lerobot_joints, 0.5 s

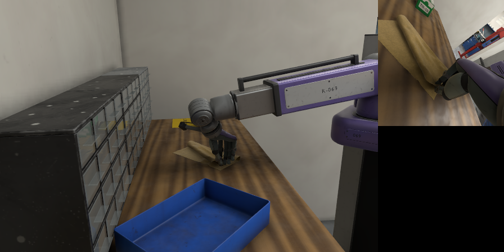R joints 44 81 88 -28 -109 125, 335 -401 25, -5 8 -100, -99 -12 4, 0, tips 15 40 123, 22 51 120, 5 49 124, -12 48 120, -28 50 106. Torso joints 673. Camera 1093 163 423, -70 -66 -28, -68 73 -3
{"j1.pos": 44.0, "j2.pos": 80.7, "j3.pos": 87.6, "j4.pos": -28.2, "j5.pos": -108.7, "j6.pos": 125.2, "grip.pos": 0, "thumb_x.pos": 14.6, "thumb_y.pos": 40.1, "thumb_z.pos": 123.2, "index_x.pos": 21.7, "index_y.pos": 50.9, "index_z.pos": 119.9, "middle_x.pos": 4.9, "middle_y.pos": 49.5, "middle_z.pos": 124.0, "ring_x.pos": -12.5, "ring_y.pos": 47.6, "ring_z.pos": 119.6, "little_x.pos": -27.7, "little_y.pos": 49.7, "little_z.pos": 105.9, "t1.pos": 672.9}

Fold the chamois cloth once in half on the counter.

{"j1.pos": 43.6, "j2.pos": 80.6, "j3.pos": 91.8, "j4.pos": -28.0, "j5.pos": -108.7, "j6.pos": 125.7, "grip.pos": 0, "thumb_x.pos": 16.6, "thumb_y.pos": 53.1, "thumb_z.pos": 117.2, "index_x.pos": 20.7, "index_y.pos": 46.9, "index_z.pos": 117.9, "middle_x.pos": 3.9, "middle_y.pos": 48.5, "middle_z.pos": 122.0, "ring_x.pos": -12.5, "ring_y.pos": 51.6, "ring_z.pos": 119.6, "little_x.pos": -28.7, "little_y.pos": 53.7, "little_z.pos": 106.9, "t1.pos": 672.9}
